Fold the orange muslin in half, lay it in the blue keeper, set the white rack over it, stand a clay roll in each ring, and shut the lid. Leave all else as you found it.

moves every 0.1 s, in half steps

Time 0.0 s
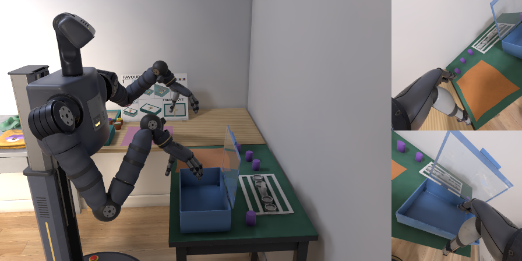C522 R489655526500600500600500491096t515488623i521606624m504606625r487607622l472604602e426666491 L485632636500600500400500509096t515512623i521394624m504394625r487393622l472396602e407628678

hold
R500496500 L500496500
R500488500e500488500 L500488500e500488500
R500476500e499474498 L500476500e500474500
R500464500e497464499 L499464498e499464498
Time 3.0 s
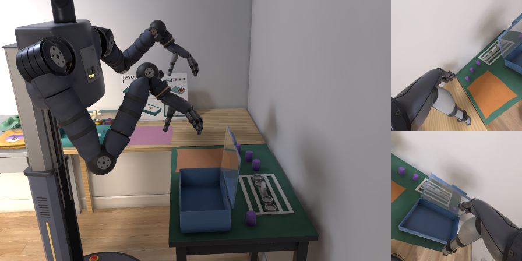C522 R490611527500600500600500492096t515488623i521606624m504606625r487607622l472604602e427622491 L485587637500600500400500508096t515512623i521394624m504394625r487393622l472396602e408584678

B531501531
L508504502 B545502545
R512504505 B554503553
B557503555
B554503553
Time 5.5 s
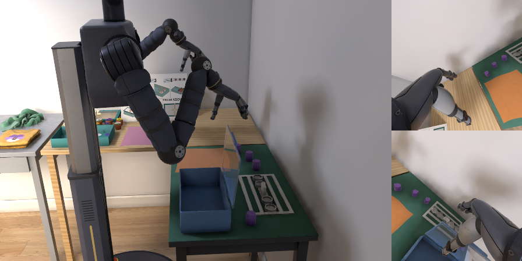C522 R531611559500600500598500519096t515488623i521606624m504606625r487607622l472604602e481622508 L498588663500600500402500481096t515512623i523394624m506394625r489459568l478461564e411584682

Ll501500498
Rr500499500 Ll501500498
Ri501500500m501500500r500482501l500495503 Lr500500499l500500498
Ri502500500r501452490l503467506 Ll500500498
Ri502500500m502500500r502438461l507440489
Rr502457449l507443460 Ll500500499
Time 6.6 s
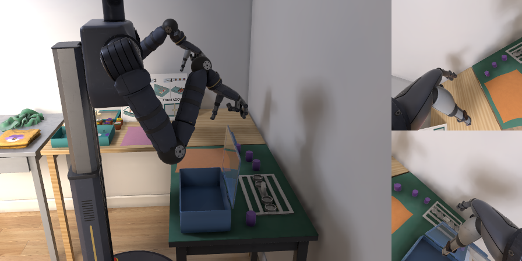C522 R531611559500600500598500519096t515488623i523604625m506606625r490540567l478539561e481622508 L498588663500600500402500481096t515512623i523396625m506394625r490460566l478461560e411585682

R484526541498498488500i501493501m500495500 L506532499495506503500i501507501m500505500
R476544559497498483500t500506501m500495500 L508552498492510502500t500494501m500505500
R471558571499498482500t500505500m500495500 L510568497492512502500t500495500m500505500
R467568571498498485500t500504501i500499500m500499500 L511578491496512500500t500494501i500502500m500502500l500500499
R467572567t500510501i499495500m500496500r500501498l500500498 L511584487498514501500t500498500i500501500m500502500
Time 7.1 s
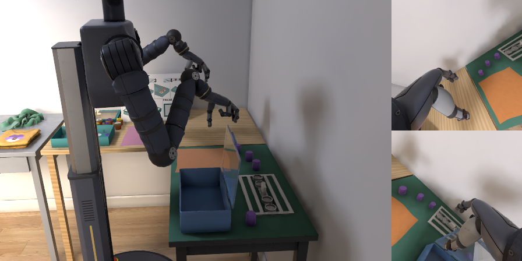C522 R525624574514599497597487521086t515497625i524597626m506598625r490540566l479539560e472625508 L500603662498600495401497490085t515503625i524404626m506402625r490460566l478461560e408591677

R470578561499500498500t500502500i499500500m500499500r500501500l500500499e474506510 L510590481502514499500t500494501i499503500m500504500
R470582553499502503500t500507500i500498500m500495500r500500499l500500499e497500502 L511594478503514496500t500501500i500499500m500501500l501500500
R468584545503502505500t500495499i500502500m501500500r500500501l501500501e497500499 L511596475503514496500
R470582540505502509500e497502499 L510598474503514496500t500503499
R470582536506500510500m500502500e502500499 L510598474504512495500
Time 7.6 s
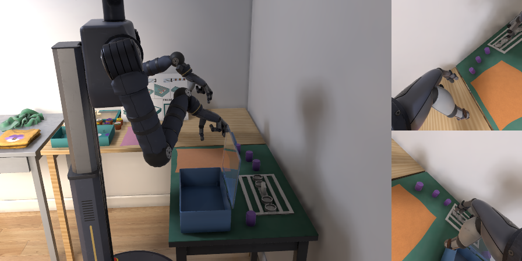C522 R517646589511599498598490519081t515499625i523596626m507596625r490540566l479539559e469626510 L503628656498600496400499504084t515502625i524403626m506403625r490460566l479461559e403600668

R471582535505500509500e499500503 L510598474505512497500
R473582534503498510500e509498504 L509598475503512498500
R474580531503496510500e520494507 L510600476502510499500
R478572526502496508500e531490506 L507600480502508499500
R482566521501498506500e535488510 L506600483502506499500
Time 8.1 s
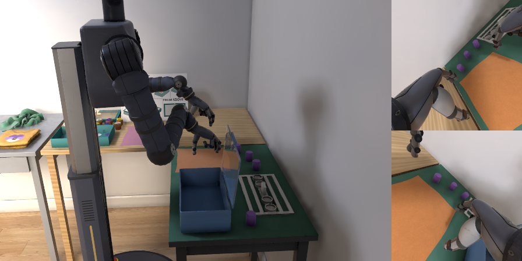C522 R510667598503600500598497521084t515497624i523596626m506597625r490540566l479539560e473624511 L505656650499600499401499514084t515503624i524403626m506403625r490460566l479461559e403607660

R488560516500498504500e534488511 L505600488501504497500
R492552511499498503500e525488509 L502598492
R496538505e518492508 L500582496502502499500
R498526501e514494504 L499562498
R498514501 L500534500
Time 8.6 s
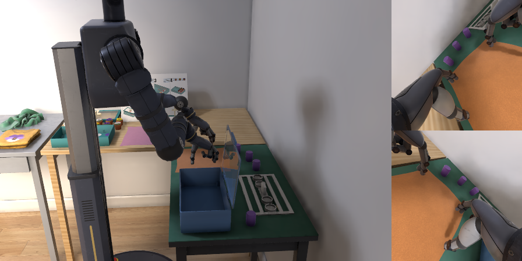C522 R508680600501600500598499522084t515497624i523596626m506597625r490540566l479539560e479622514 L506679648500600500401500516084t515503624i524403626m506403625r490460566l479461559e405613654

hold
R500500500
hold
R502502499t500503500i500498500m500497500 L500502500t500496500i500502500m500503500
R504518500t500505500i500496500m500495500e511494503 L500520500t500494500i500504500m500505500
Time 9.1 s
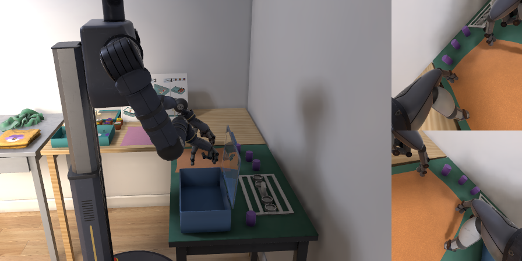C522 R508681600501600500598499522081t515499624i523595626m506595625r490540566l479539560e479622514 L506681648500600500401500516081t515500624i524405626m506405625r490460566l479461559e405613653

R510538501t500505500m500495500e521490509 L498540501t500494500m500505500
R510538501501498502500t500505500i500497500m500495500e519490510 L498538501t500494500i500504500m500505500
R504526500t500505500i500496500m500495500e513494507 L500524500t500494500i500504500m500505500
R499512498500500500500t500505500m500495500e506496503 L502510499t500495500i500504500m500505500
Ri500497500m501495501 Lt500495500i500504499m500505500
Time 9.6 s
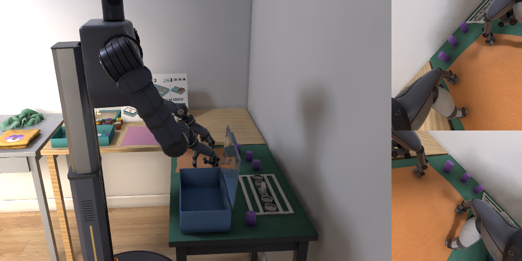C522 R509687600501600500597499522070t515505624i523589626m506590625r490540566l479539560e483620516 L506687648501600501401501516069t515495624i524410626m506411625r490460566l479461559e407615652

Rt500506500i500496500 L498508501t500494500i500504500
Rm500499500 Li500505500
Ri500496500 Li500506500m500505500
Rt500501500i500496500 Lt500499500i500505500m500505500
Li500505500m500505500
Rm500499500 Li500505500
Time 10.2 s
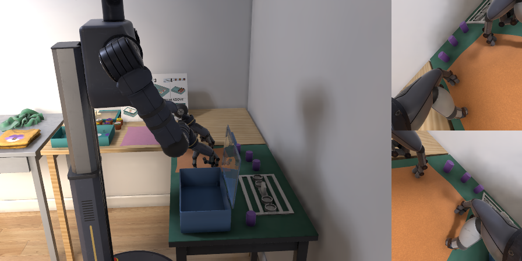C522 R509687600501600500597499522069t515504624i523586626m506590625r490540566l479539560e483620516 L506687648501600501401501516065t515495624i524416625m506414625r490460566l479461559e407615652

Ri500496500 Li500505500m500505500
Ri500496500 Li500505500
Li500505500m500505500
Li500505500
Lm500505500
Ri500495500 Li499500500m500505500
Lm500505500
Rt501513500m500494500r500500499l500500499 Lm500505500
Rt501527498i499489499m500488499r500500497l500500497
Rt502539494i499482498m500482498 Lt500492501i500503500m500503500
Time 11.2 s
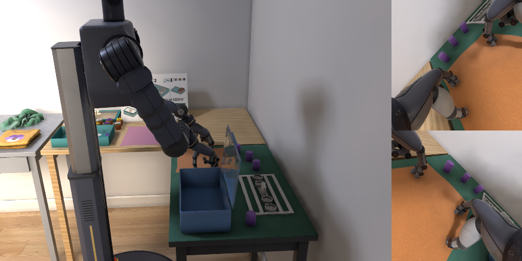C522 R509687601500600501597499522061t515508624i523582625m506585625r490540565l479539559e483620516 L506687648501600501401501516062t515495624i523418625m506419625r490460566l479461559e407615652

Rt503538492i499482497m500483497r500500497l501500497 Lt501478499i500510499m500509498r500500498l500500498
Rt503532491i499483497m500485497r500500497l501501497 Lt502466495i499516498m500515496r500500497
Rt502517494i499483497m500487497 Lt503462492i499517497m500515495l500500497
Ri499485497m500489498r500500497l500500498 Lt503464491i499516497m500513497r500500497
Rt500506498i499487497m500491498r500501497l500500498 Lt502480493i499515497m500513498r500500497l501499498
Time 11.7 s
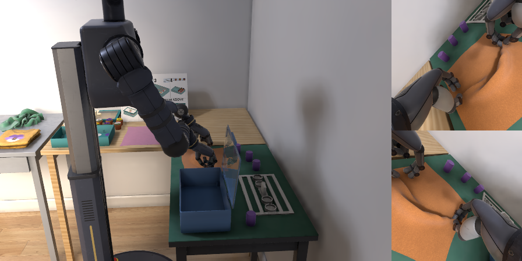C522 R509687601501600500597499522000t518549616i522562623m506563621r490540560l479540554e483620516 L506687648501600500401501516008t517458618i523434623m506437620r490460563l479461556e407615652

Rt500508498i499487497m500491499l500500498 Li499514497m499511499r500500497l501499498
Rt500509497i499486497m499491498r500501498l500501498 Lt500494499i499512498m499509499r500500497l500499498
Rt501511496i499485496m499490497r500501498 Lt500494499i499511498m500507499l500500498
Rt501513494i498483495m499489496l500501499 Lt500492498i498511497m500507499r500499497l500500498
Rt501514494i497483494m500492497r500501499l500501499 Lt501490496i498513496m500508498l500500498
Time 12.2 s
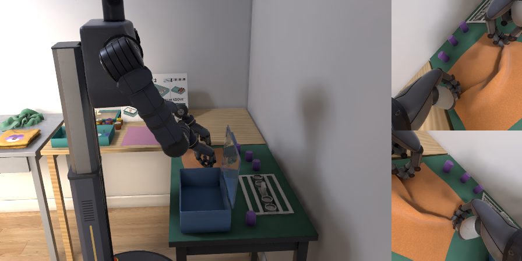C522 R510687600501600501597499522000t518549618i524560625m505555621r490542557l478541552e483620515 L506687648501600500401501516000t517450617i523444623m506449620r491460559l479460553e407615652

Rt501515493i497483494m500493497l500501499 Lt501488495i498514495m499508497l500499498
Rt501516492i497482493m500493497r499501499 Lt498514507i501497502m501494505r499501506l500501505
Rt501516492i497481493m500492497 Lt498511507i501495502m501496505r499501509l500502508
Lt498509506i500495501m501497504
Rt501517492 Lt499501502m500503501
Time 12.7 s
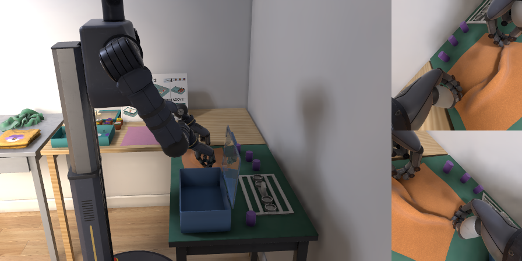C522 R509687601501600501597499522000t517549619i522560626m505554622r489543556l478542551e483620516 L506687648501600500401501516000t516459624i523443625m506448625r490460565l478461559e407615652

R501500502500500500500i498480492m500492496 L501502502500500500500t499498501m500504501
Rt501518491m500491496 L501502502t499497500m500505500
Ri497479492 Lt499495500m500499499
Rt501519490 Lm500498499
Rm500491495 Lt500494499m500502499
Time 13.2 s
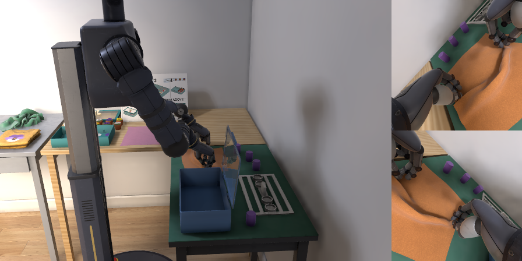C522 R510687601502600501597498522000t518549620i524559626m505552622r489543556l478542551e483620516 L506687648501600500401501516000t516456625i524439625m506448626r490460566l478461560e407615652

Ri496479491 Lt501486494i499507498m499510496r500500498l501499498
R504490500501498502500t500515493i496481493m500493497 L505490502499500503500t502476488i498512496m499515493r500500497
R510472497502496503500t500512495i495484494m500495498 L512472500497502504500t502479488l501500497
R516458496503496501500t499509496i494486495m500497498 L517458502497502504500t501485492i499508497m500508495r500500497l501500497
R515456498503496501500t499508497m501497499 L516456500497504504500t501490495i499507497m501502499r500500497
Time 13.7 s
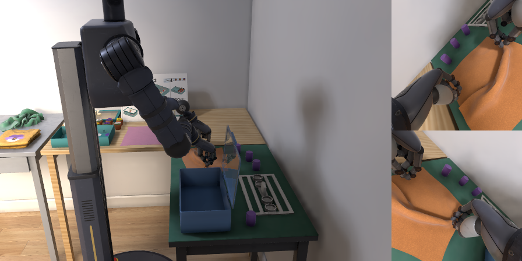C522 R511681600500600502597499524000t518549620i525558626m505552622r489543556l478542551e485619513 L508682648499600499401499517000t516447621i523441625m505459621r490460563l479461557e408614654

R512470500503496501500t499507497i497487495m501498499 L512468500t501492496i499507498m501500500r500500497l500500498
R505486502t499506498i496487496 L504486500t500493497i499506498m500498501r500499497l500500498
Rm500498499 Ll500500498
Rt498505498 Lt499497499i499504499m500496502r500499497l500499498
Lt498505501i499501500m501493503r500499497l500499498
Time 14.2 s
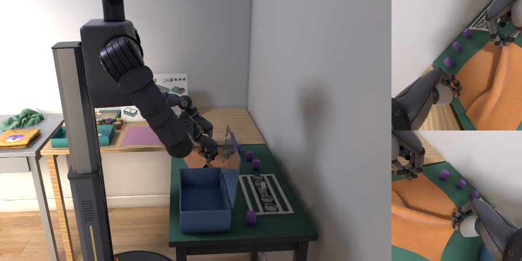C522 R513677600500600503597499526000t518549621i525558627m506552623r489543556l478542551e487618511 L510678648498600499402498518000t517448622i524441625m505458621r490459559l479460553e410613656

Li499500500m500493503r500499499
Lt497512503i500495501m501487505r500500501l500500501
Lt497531505i502481502m501469507r500502503l501501504
L497502499t497547503i501470501m501453504r500501506l500501503
L496502500t499541500i499473500m500465501l501501506
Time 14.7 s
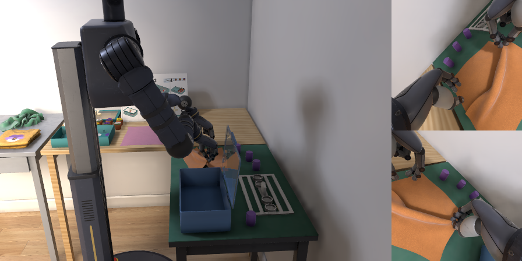C522 R513677600500600503597499526000t518548621i525558627m506551623r489543556l478542551e487618511 L509678648498600498402498518037t515477627i525422627m506427628r490460561l479460555e409613656

L496502500t500526498i499482498m500479498r500500503
L496502500m500490498r500500502
Rt498505498 L497502499502498499500r500500502l500500501
L497500499r500500502
L495502498
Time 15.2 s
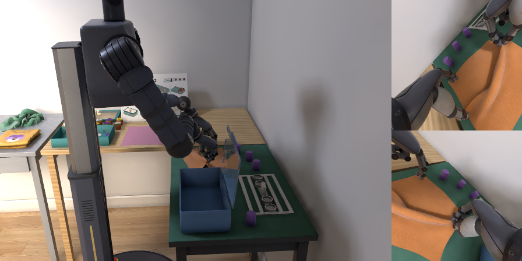C522 R513677600500600503597499526000t518548621i525558627m506551623r489543556l478542551e487618511 L508678648499600499402499518084t515503625i524404625m506404626r490460565l479461559e408613655

hold
L496502500
L496502500
L496502500
L495502498500498500500
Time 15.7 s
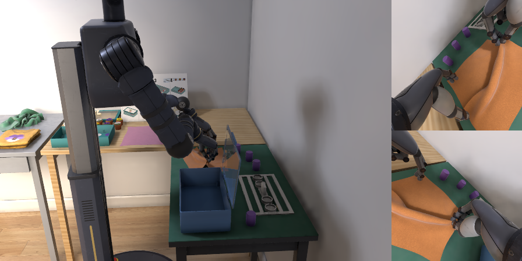C522 R513677601500600503597499526000t518548621i525558627m506551623r489543556l478542551e487618511 L507679648499600499402499518084t515503625i524404625m506404626r490460566l479461560e407613655

L495502498
L496502500
L496502500
L496504500502500499500
L497502499
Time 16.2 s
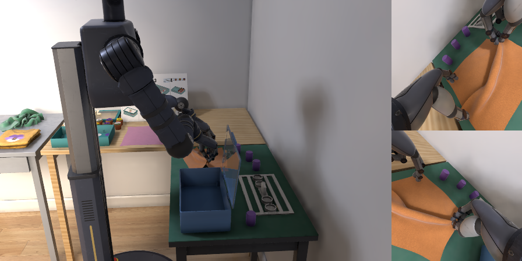C522 R513677601500600503597499526000t518548621i525558627m506551623r489543556l478542551e487618511 L506680648499600500401499517084t515503625i524404625m506404626r490460566l479461560e406613654

L497502499
L497502499
L496502500500498500500
hold
L497500499
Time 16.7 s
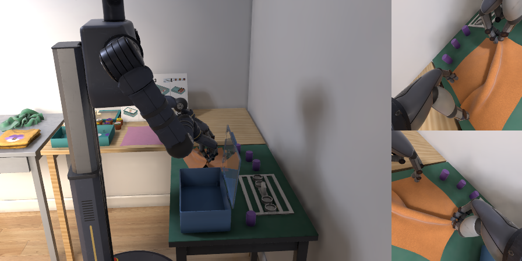C522 R513677600500600503597499526000t518548621i525558627m506551623r489543556l478542551e487618511 L505680648499600500401499516084t515503625i524404625m506404626r490460566l479461560e405613654

L497500499
L497502499
hold
hold
L499524498t500499500i500502500m500501500
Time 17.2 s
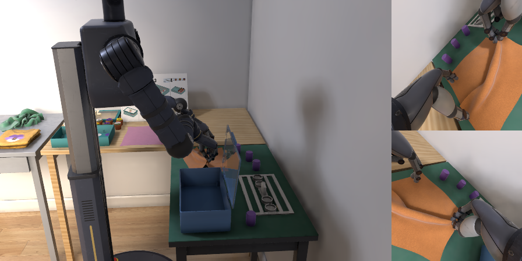C522 R513677600500600503597499526000t518548621i525558627m506551623r489543556l478542551e487618511 L505680648499600500401499516084t515503625i524404625m506404626r490460566l479461560e405613654

L498546497t500496500i500505500m500505500
L499542498i500505500
L499526498t500496500i500505500m500505500
L496514500500500500500t500496500i500505500m500505500
Li500505500m500506501
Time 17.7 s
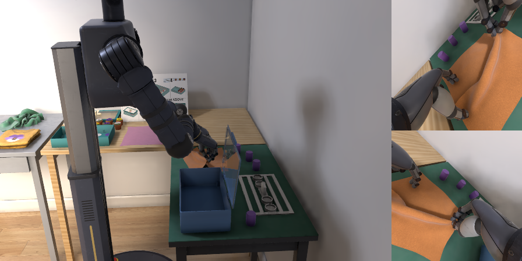C522 R513677600500600504597499526000t518548621i525558627m506551623r489543556l478542551e487618511 L505687647501600500401501516075t514500624i524411625m506409625r490460566l479461560e406614652

L496514500t501495500i500506500m500505501
Li500506500m500501500
Li500506500
Lt501493500
Li500501500
Lt501497501
Lt501484501i499508500m500507500r500500499l500500499
Lt502471498i499515499m500514499r500500497l501500497
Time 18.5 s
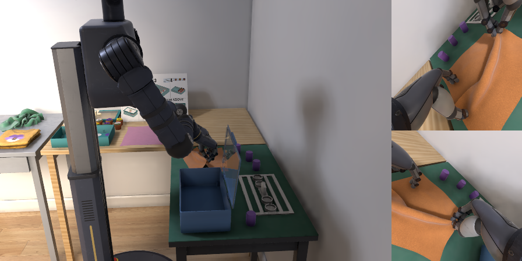C522 R513677600500600503597499526000t518548621i525558627m506551623r489543556l478542551e487618511 L505687647501600500401501516073t514499624i524413625m506409624r490460566l479461559e406614652

Lt503460495i498520498m499519498
Lt503462494i499520498m499515498r500500497l501499497
L498514501t503465491i499519497m500514497r500500497l501500497
Lt503471491i499516497m500513498l500500498
Lt501485495i499516497m500513498r500500497l500500498
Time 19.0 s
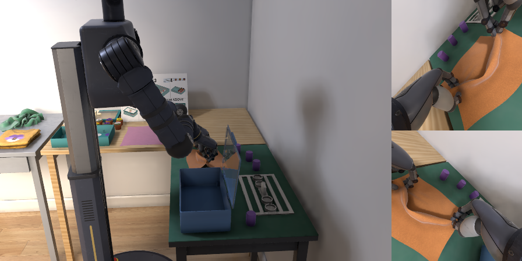C522 R513678600500600503597499526000t518548621i525558627m506551623r489543556l478542551e487618511 L505688647501600499401501516005t517455617i523435623m506435621r490460561l479461555e406614652

Li499514497m500510498l500500498
Lt501493498i499514497m500508498r500499497l500499498
Lt501491497i498515496m500509498l500499498
Lt501490496i498516495m499509497
Lt501488495i498517494m499510496r499499499l500499499
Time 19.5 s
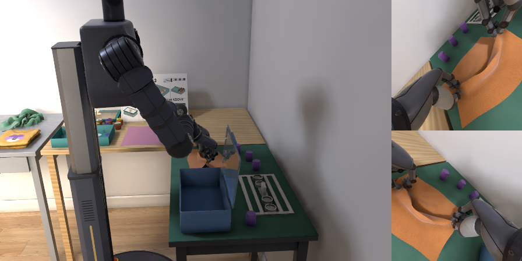C522 R513677600500600503597499526000t518548621i525558627m506551623r489543556l478542551e487618511 L506687647501600499401501516000t517452618i523440624m506441623r490459557l479460552e406614652

Li498518495m499511496
Lt501487494i497518494m500511496r500499499l500499499
Lt501486493m500512495r500498499
Lt501484493i497519493m500512495
hold
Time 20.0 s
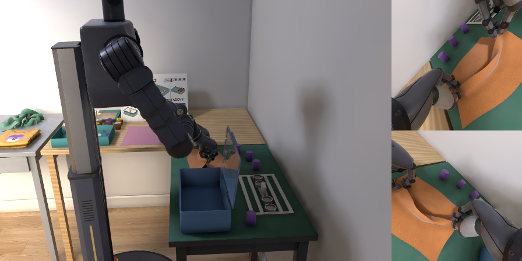C522 R513677600500600503597499526000t518548621i525558627m506551623r489543556l478542551e487618511 L506687647502600499401502516000t518453619i523441625m506443623r490457556l478458551e406614652

Lt501483492
Lt501482491i495520492m499513493
hold
Lm500513494
hold
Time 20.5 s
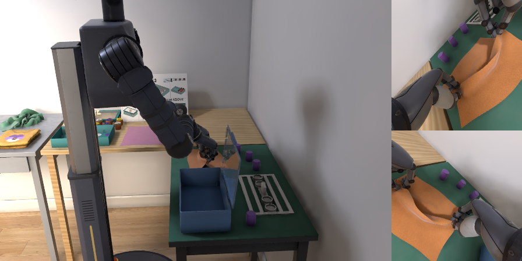C522 R513677600500600504597499526000t518548621i525558627m506551623r489543556l478542551e487618511 L505687647501600499401502516000t517453620i521441626m505444624r490457556l478458551e406614652

Lt502481491i499521492
hold
Lt501480490m498513493
L493510499t500481491i492516494m498512494
L500486500500502504500t500485494i491512495m499511495
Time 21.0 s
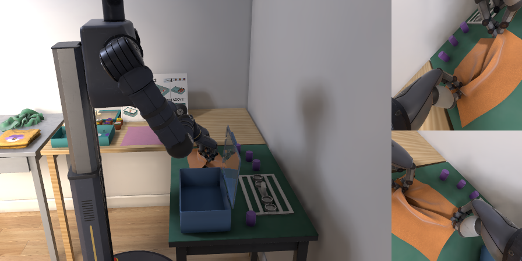C522 R513677600500600503597499526000t518548621i525558627m506551623r489543556l478542551e487618511 L505687647501600499401501516000t517453620i529447625m505444624r490457556l478458551e406614652

L509462504500504504500t500489496i493511496m501509496
L519450505499504503500t501490496
L517458502t501492497i496512496m500508497
L509476500498502501500t500492497m500508497
Lt500493497i496511496
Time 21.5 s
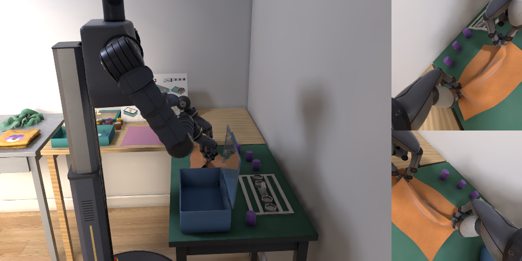C522 R513677601500600503597499526000t518548621i525558627m506551623r489543556l478542551e487618511 L508678648499600499402499518000t516454621i525445626m505444625r490457556l478458551e408612656

hold
Lm500507497
Lt500493498i496510496
hold
R503492498 L504492500
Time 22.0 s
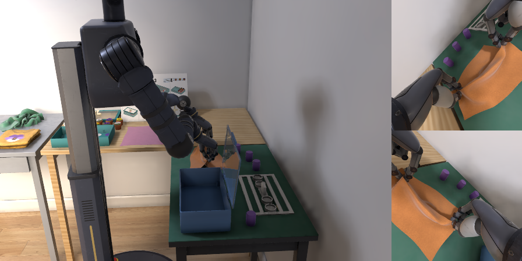C522 R513677601500600503597499526000t518548621i525558627m506551623r489543556l478542551e487618511 L508678648499600498402499518000t516455622i525445626m506444625r490457556l478458551e408612656

R513468499504496500500e519490489 L519468501499502503500
R525442500506494499500e533484481 L533442502497504504500e530496517
R537426500507492501500 L545424502497506504500e543492524
R544416501509490500500 L551414501496508505500e553490530
R544412501509490500500 L554410502496508505500
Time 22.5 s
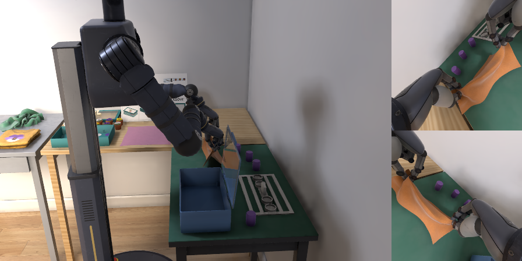C522 R520662601500600509595497531000t518548621i525558627m506551623r489543556l478542551e495614507 L517662648496600497403497523000t516455622i525445626m506444625r490457556l478458551e417610661

R530430499507492501500 L538430502496506505500
R488484500504494500500 L494484501497504504500
R450536496 L452536500497504504500
R426556496502498499500e461526492 L429556496497504502500
R420554497e460524495 L422554496498504501500
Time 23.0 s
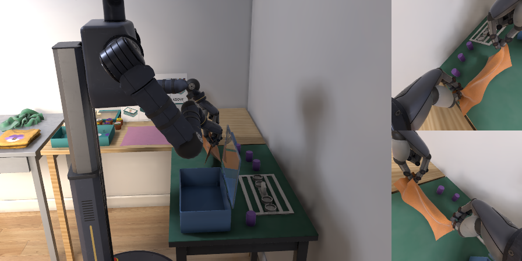C522 R515660600500599513593495536000t518548621i525558627m506551623r489543556l478542551e494615504 L514660648492599494404494527000t516455622i525445626m506444625r490457556l478458551e416608664

R417552496e457526497 L417552496499502503500
R416550497500498500500e453526499 L416550497498502505500
R419550495e453524499 L418550498
R425552497e454520500 L425552497497504504500
R432556497e458518503 L434556496
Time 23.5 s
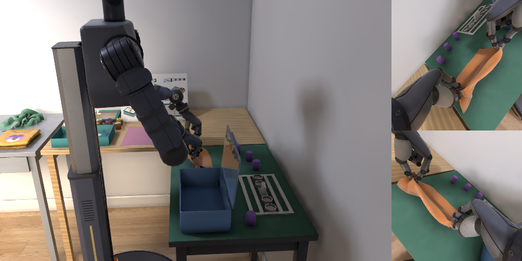C522 R493674600500599513593495537000t518548621i525558627m506551623r489543556l478542551e482622503 L492674648489599493405491530000t516455622i525445626m506444625r490457556l478458551e399603662

R442556498501498502500 L443556497499502503500
R453552499 L452552497499502503500
R466540496 L465540499499502503500
R480522497 L481522499
R496506500502500499500
